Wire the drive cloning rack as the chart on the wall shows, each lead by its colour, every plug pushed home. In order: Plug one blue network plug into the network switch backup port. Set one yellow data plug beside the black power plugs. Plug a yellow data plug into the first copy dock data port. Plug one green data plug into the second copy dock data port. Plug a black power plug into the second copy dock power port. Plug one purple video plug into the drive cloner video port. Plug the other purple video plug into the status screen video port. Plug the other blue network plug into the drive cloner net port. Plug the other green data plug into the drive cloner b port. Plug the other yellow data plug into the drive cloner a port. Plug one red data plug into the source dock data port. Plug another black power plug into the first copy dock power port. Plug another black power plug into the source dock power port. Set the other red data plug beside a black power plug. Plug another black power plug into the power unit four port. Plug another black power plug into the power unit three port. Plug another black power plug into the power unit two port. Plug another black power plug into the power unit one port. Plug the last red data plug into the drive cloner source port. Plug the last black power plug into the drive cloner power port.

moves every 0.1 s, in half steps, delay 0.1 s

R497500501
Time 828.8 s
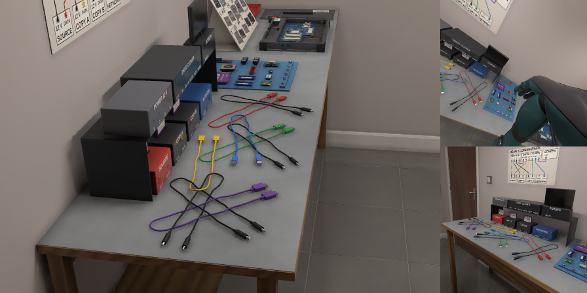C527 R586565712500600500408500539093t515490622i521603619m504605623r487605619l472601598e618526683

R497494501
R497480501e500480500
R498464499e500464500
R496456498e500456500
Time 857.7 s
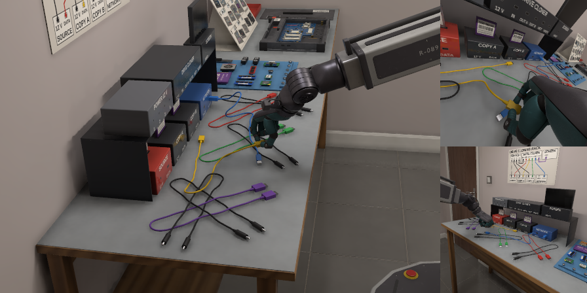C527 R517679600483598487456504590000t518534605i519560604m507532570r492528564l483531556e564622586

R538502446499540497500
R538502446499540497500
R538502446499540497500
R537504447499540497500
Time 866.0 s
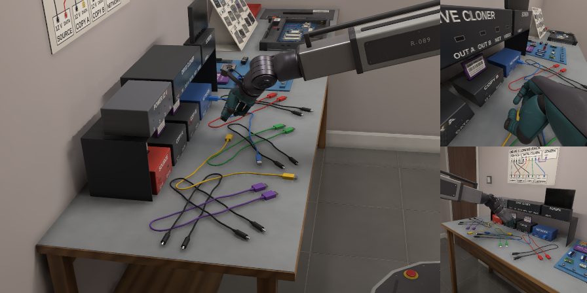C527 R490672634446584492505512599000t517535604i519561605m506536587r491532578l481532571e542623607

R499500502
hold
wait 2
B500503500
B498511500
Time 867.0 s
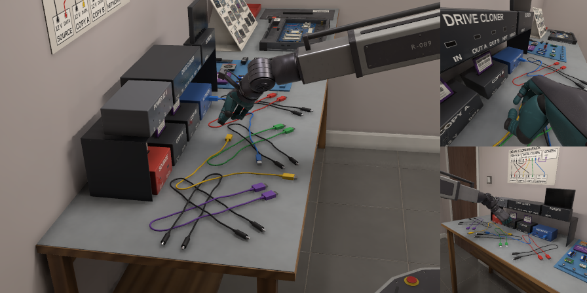C527 R488672624446584492505513599000t517535604i519561605m506536587r491532578l481532571e541622598

R500500500 B491551500
B491551500
B491548499
B492543499
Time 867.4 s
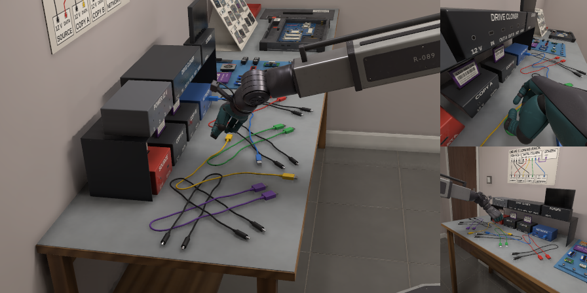C527 R483672603446584493505512599000t517535604i519561605m506536587r491532578l481532571e536622578

B494535500
B496524500
B498511500
hold
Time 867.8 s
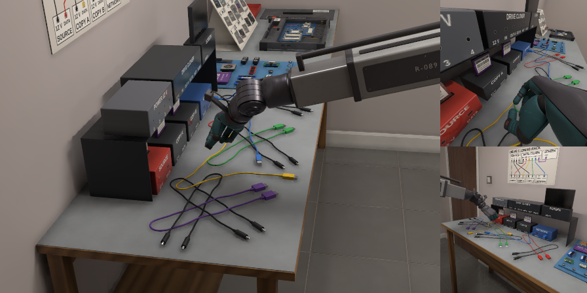C527 R480672590446584493506512599000t517535604i519561605m506536587r491532578l481532571e533622564

hold
R500502504500504500500t500497500i499503500
R501502507501510498500t500493500i499506500
R505502516501516498500t500490501i499509500
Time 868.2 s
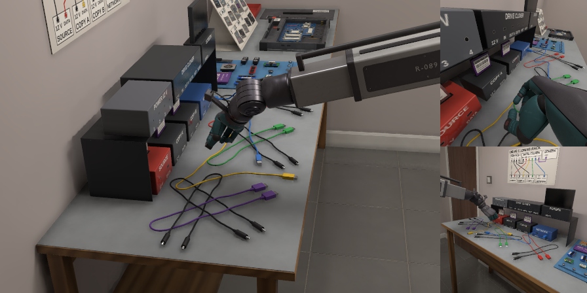C527 R480672591446584493507512599000t517535604i518561605m506536587r491532578l481532571e533622563

R507504524501522498500
R508506532501528498500t500496500
R511506535501532498500
R511506538503534499500
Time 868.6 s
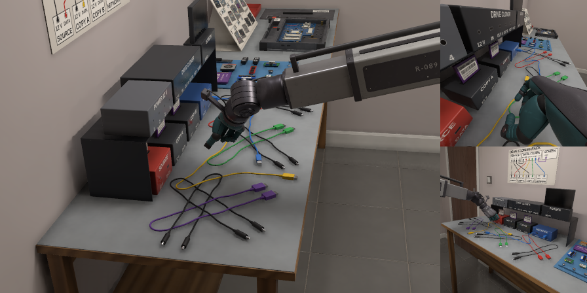C527 R482673596446584504525511596013t517525605i518570605m506536587r491532578l481532571e529623563

R511506538501536498500
R510508540502538496500
R510508540502538496500
R512508541502538496500
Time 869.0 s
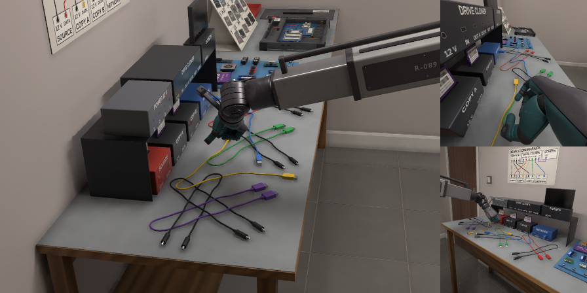C527 R485674605450585518549510586013t517525604i518570605m506536587r491532578l481532571e523624566

R512506541500538496500
R512506541500538496500
R510508540499538497500
R510508540499538497500
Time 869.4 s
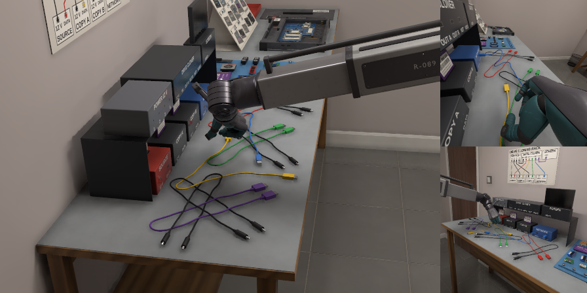C527 R488676614459586531571508570013t517525604i518570605m506536587r491532578l481532571e515626571

R510506540500538496500
R510506540500536496500
R510506540500536496500
R510508540499536497500
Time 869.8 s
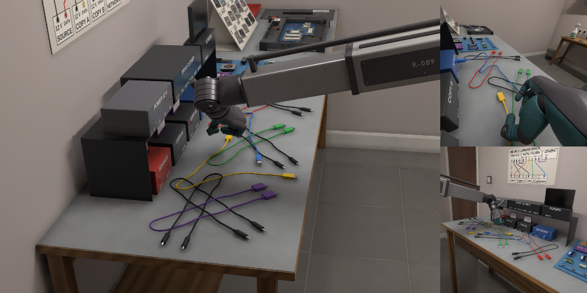C527 R490677622471587541587507548013t517525604i518570605m506536587r491532578l481532571e507627579

R511508538499536497500
R509512534499532497500
R507516529499526497500
R504526518501516498500
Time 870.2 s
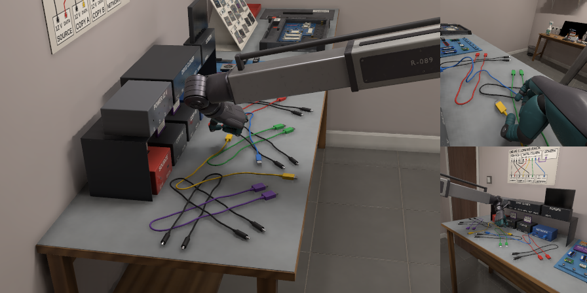C527 R493679630483587546597505525013t517525604i518570605m506536587r491532578l481532571e499629589

R502532508
R501522503500502500500
R501508503
hold
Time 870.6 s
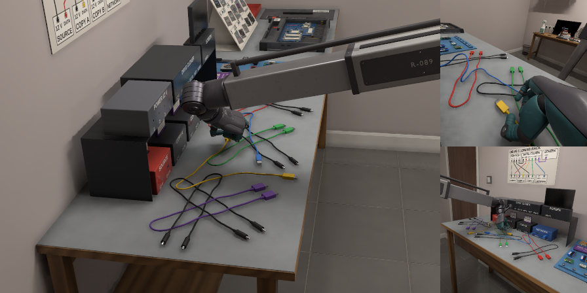C527 R493684631486587547598505520013t517525604i518570605m506536587r491532578l481532571e497634592

hold
R500500500
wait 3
R500508513500496500500t500498500i500502501
R500516525500492500500
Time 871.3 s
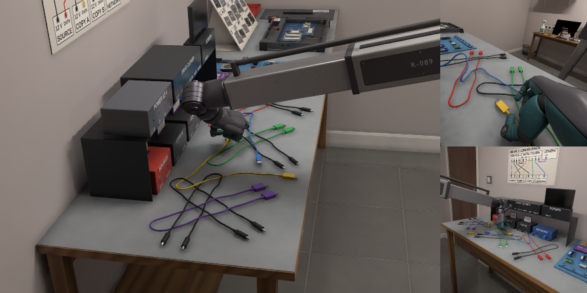C527 R494684631486587547598505520013t517525604i518570605m506536587r491532578l481532571e497634592

R500524530500492500500
R499530527500494500500
R500532516500496500500
R501528507
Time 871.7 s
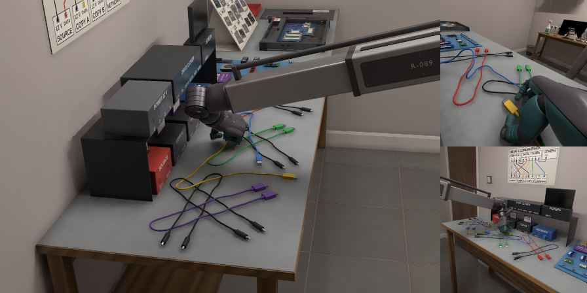C527 R493690637484587546597505525015t518524604i518572606m506536587r491532578l481532571e498638596

R501516503
Ri499500500
hold
Ri498501502
Ri498502502
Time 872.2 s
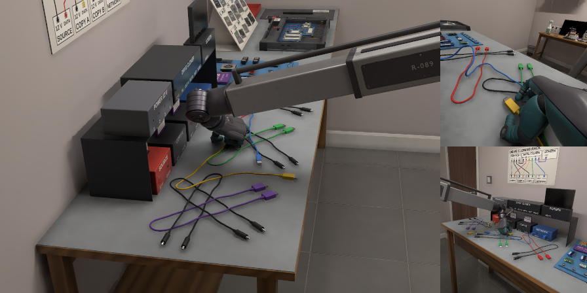C527 R494692637484587547597504526015t518524604i518571604m506536587r491532578l481532571e498641596

Rt500503500i499499502
Rt500505500i500497501
hold
Rt500504500i500497501
Ri500497501
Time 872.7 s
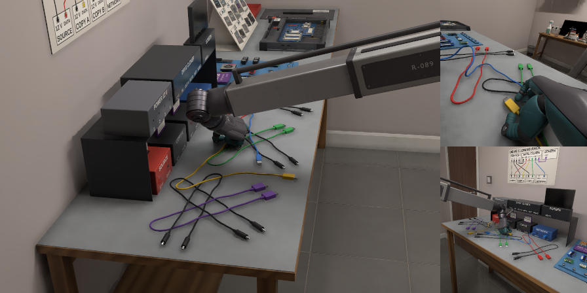C527 R494692637484587547597504526010t518528604i518570604m506536587r491532578l481532571e498641596

Rt500502500
Rt500502500i500496501
Rt500502500
Rt500502500
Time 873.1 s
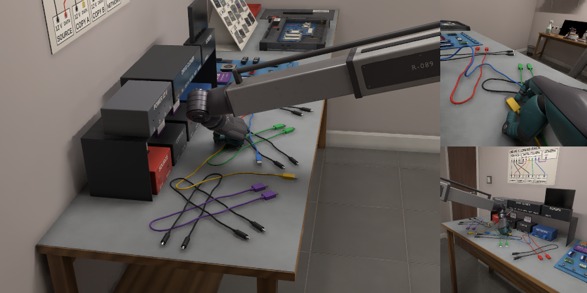C527 R494692637484587547597504526008t518530604i518569604m506536587r491532578l481532571e498641596

Ri500496500
Rt500502499
Rt500497499
Rt500501498i500497499m500500499l501500500
